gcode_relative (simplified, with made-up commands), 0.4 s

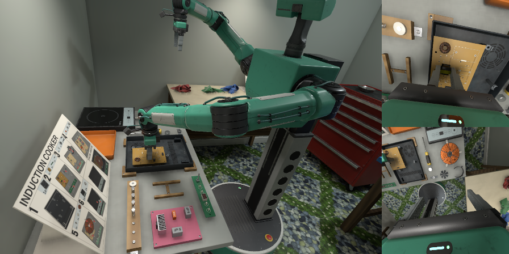R 488 -369 484, 0 0 -100, 0 -100 0, 110. L 662 34 69, -1 0 -100, 0 -100 0, 25. Base. Camera 724 765 661, -27 -82 -50, -96 24 12

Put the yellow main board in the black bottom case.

T2 G91 G1 X-0.4 Y0.2 Z-23.0 A0.0 B0.0 C0.0 S0.5
